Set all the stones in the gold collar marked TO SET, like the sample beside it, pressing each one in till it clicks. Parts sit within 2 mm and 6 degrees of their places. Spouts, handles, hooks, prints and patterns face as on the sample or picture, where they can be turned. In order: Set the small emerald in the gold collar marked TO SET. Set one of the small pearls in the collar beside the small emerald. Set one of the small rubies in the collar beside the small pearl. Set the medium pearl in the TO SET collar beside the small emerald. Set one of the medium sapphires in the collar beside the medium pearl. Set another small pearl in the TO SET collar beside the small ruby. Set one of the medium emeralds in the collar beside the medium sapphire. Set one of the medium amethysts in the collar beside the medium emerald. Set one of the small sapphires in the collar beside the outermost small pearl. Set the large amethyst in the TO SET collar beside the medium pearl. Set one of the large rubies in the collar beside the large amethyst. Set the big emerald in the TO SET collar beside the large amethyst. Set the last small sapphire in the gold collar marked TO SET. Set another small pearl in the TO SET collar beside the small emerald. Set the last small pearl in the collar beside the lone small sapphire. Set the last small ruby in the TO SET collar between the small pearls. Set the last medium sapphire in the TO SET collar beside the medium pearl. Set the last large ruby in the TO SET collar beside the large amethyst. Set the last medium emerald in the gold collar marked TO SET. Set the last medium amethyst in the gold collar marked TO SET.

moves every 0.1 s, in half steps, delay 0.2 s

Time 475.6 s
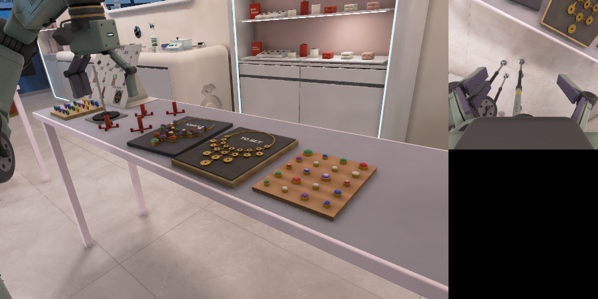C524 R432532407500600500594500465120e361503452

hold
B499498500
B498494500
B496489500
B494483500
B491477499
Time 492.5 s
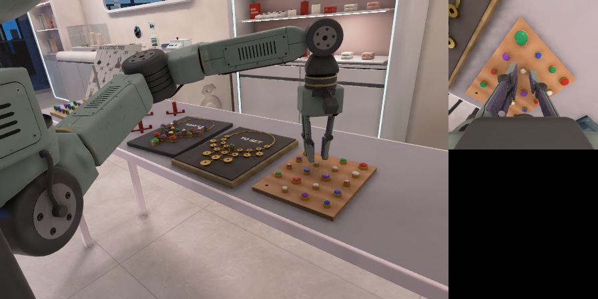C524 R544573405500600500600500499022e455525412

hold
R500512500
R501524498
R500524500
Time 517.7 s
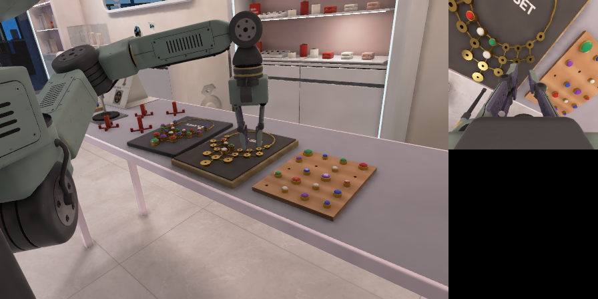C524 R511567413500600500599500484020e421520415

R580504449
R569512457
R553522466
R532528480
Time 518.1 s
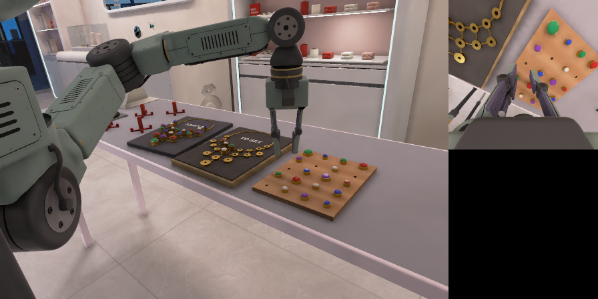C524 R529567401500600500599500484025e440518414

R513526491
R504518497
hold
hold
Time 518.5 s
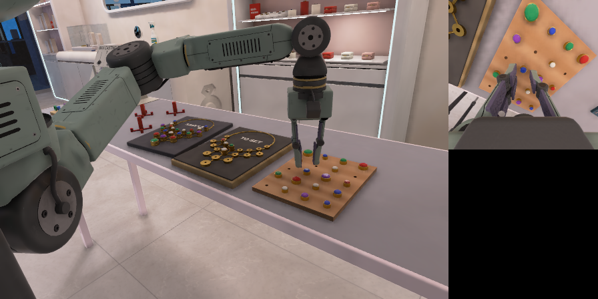C524 R537572396500600500599500484025e448520413

hold
hold
R499514502
R499524502
R500524500
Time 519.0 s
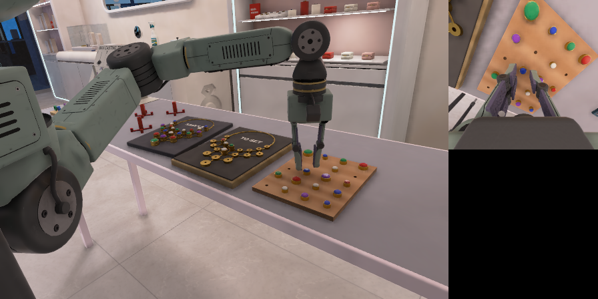C524 R537573396500600500599500484025e448521413

R498516499
hold
R500502500
hold
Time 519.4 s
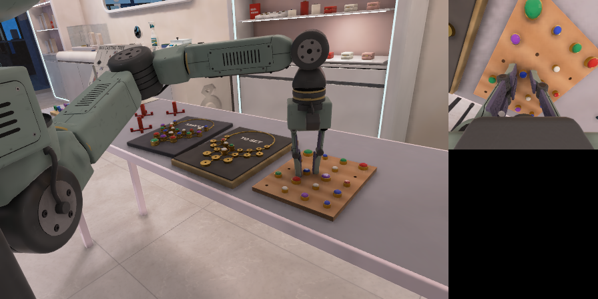C524 R536578396500600500599500484025e448523414

R500500500500500500475
R500500500
hold
hold
hold
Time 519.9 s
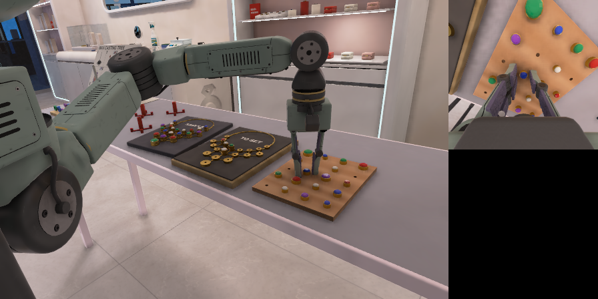C524 R536578396500600500599500484022e448523414

hold
hold
hold
hold
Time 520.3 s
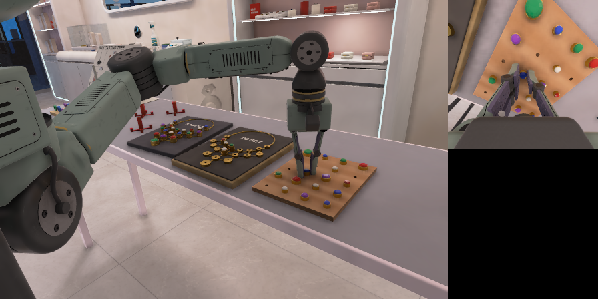C524 R536578396500600500599500484014e448523414

hold
R500496500
R500488500
R496474503
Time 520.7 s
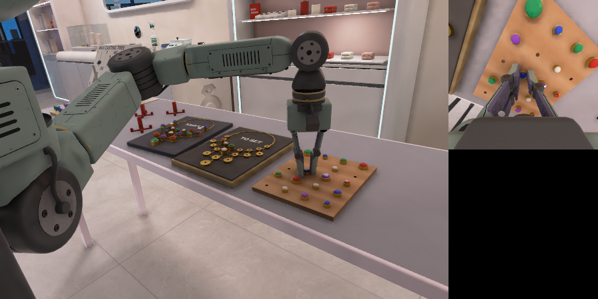C524 R536578396500600500599500484014e448523414

R490458506
R473452518
R452456534
R431470548
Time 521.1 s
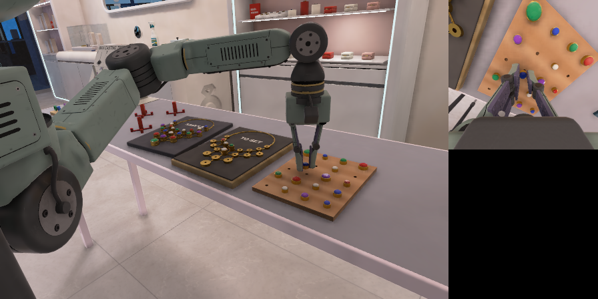C524 R535573397500600500599500484014e447521413

R420484556
R417494557
R417500557
R417500557
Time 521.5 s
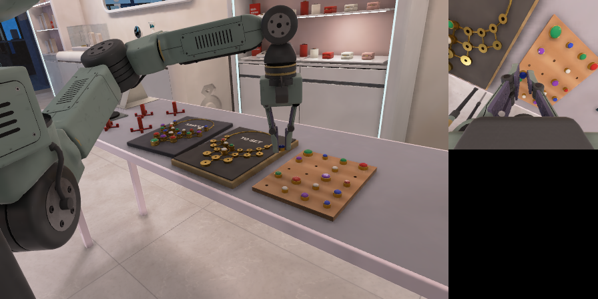C524 R522566406501600500599499484014e433519415

R417500559
R419500558
R421502554e433502486
R429504547e442502486
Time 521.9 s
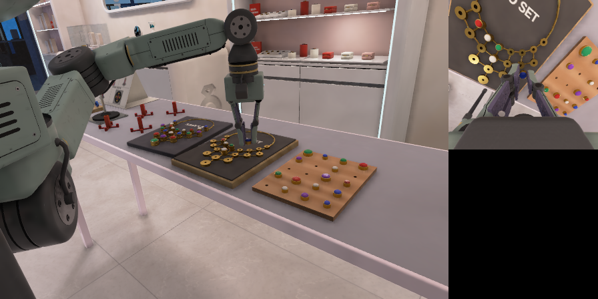C524 R504565419501600500599499484014e415521415

R443506538
R461512528
R481516515
R493512505
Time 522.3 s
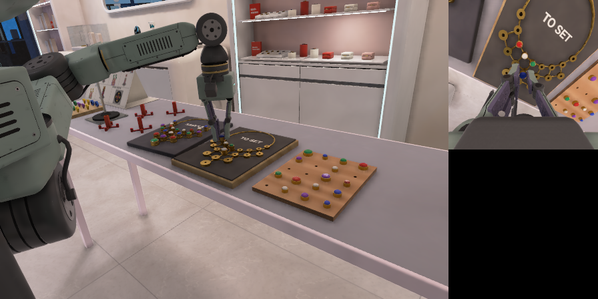C524 R489566429501600500599499484014e401523412

R497506501
hold
hold
R502514501
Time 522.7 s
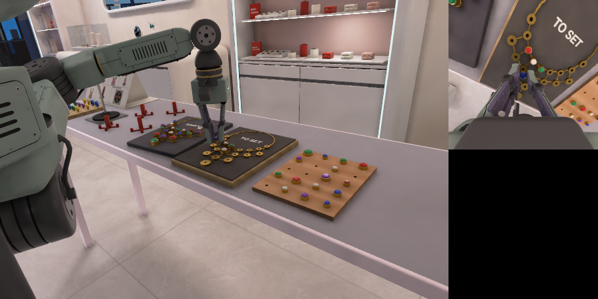C524 R486569431500600500599500484014e399524412

R500526500
R500524500
R500516500
R500516500
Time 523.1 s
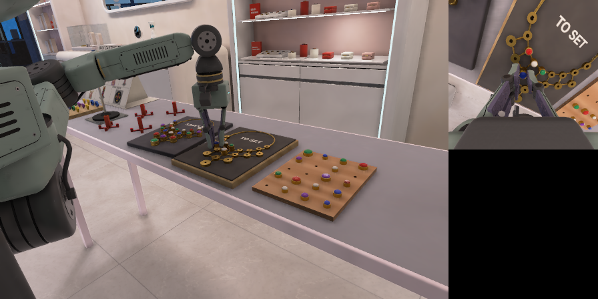C524 R486572432500600500599500484014e399525412

R500518500
R500522500
R500528500
hold
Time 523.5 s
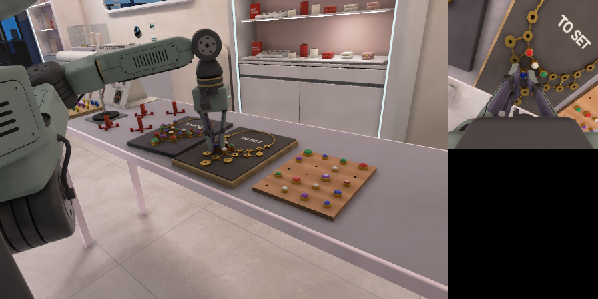C524 R486574432501600500599499484014e399527413

R500526500
R500516500499500502500
R500504500
R500500500
R500498500
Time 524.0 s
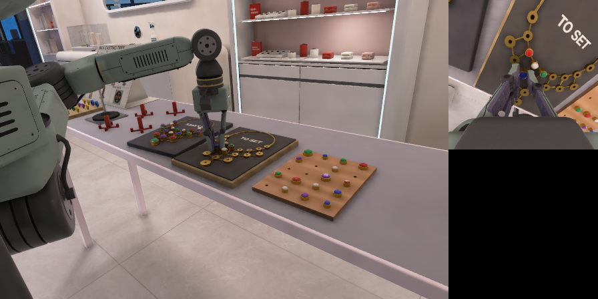C524 R486574432500600500599500484014e399527413

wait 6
R500496500
hold
R500498500
hold
hold
hold
R500498500500500500510
R500498500500500500506
hold
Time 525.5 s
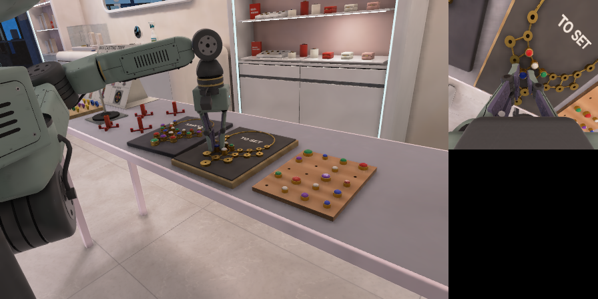C524 R486574432500600500599500484014e399526413

hold
R500494500
R500484500
R505476489
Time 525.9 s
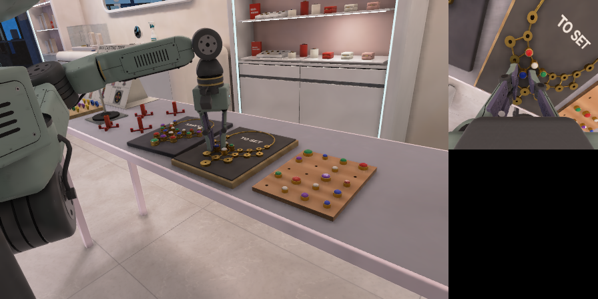C524 R486573432500600500599500484020e399526413

R518474473500502500500
R533478452500506500503
R545484433500508500500
R552492423500508500500
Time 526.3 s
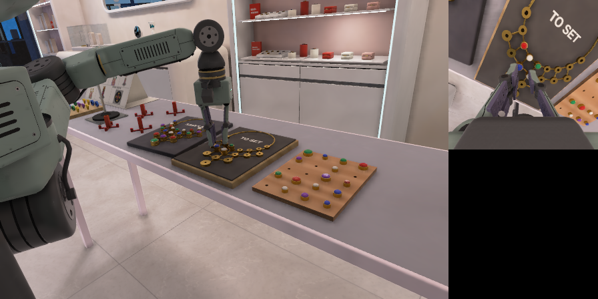C524 R489568428500600500599500483020e400524412

R558498417500510500500
R557500419500510500500
R555500418498510499500
R555500418498508499500
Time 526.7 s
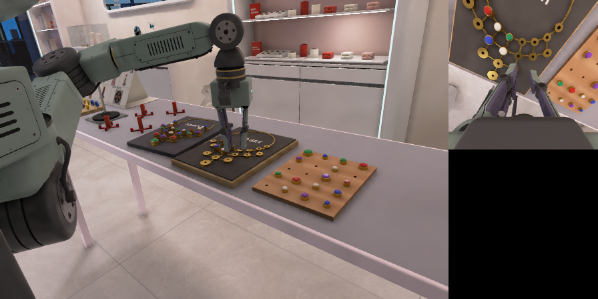C524 R500567411500600501597500477023e409521414

R556500421498508499500
R556502421500510500500
R552504423500510500500
R544512435498508499500
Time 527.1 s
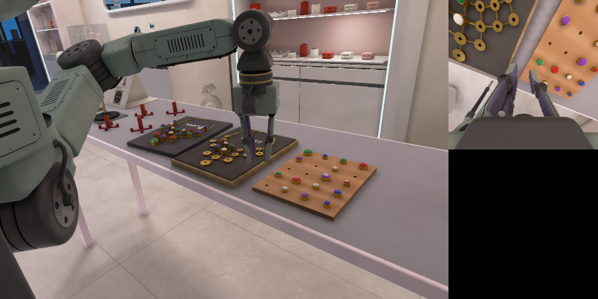C524 R512567393500600500595500470023e423518415

R533524452498506499500
R522528471
R508524488
R501516498
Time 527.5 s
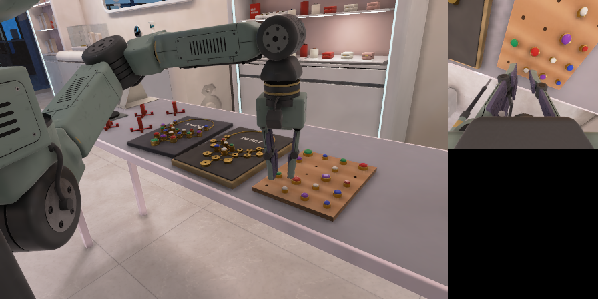C524 R521571381500600500594501465023e436517414

hold
R500502500
hold
R500500500500502500500
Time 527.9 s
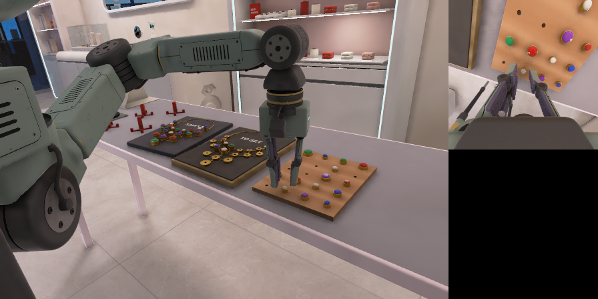C524 R521573380500600500594500465023e438518414

hold
hold
R500512500
R500524500
R498524499
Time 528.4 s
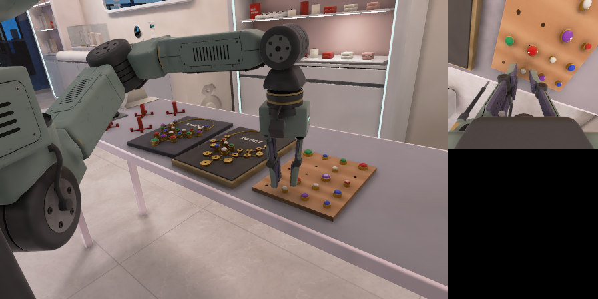C524 R521573380500600500593500464023e438519414

R498516499
R500508500
hold
hold
